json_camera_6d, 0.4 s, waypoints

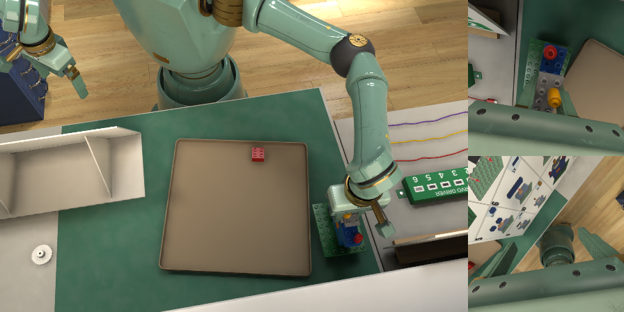R -396 -171 973, 3 48 88, -86 -44 27, 110. L 242 127 905, 0 49 87, -99 13 -7, 31. Base. Camera 978, -2 -48 -88
{"right": {"position": [-0.396, -0.171, 0.973], "rotation": [-0.517, 0.756, -0.401, -0.856, -0.442, 0.269], "gripper": 0.110}, "left": {"position": [0.242, 0.127, 0.905], "rotation": [0.142, 0.865, -0.482, -0.990, 0.125, -0.066], "gripper": 0.031}, "base": [0.000, 0.000, 0.000]}

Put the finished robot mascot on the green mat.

{"right": {"position": [-0.397, -0.170, 0.973], "rotation": [-0.517, 0.757, -0.400, -0.856, -0.442, 0.269], "gripper": 0.110}, "left": {"position": [0.255, 0.149, 0.929], "rotation": [0.150, 0.856, -0.495, -0.989, 0.139, -0.059], "gripper": 0.001}, "base": [0.000, 0.000, 0.000]}
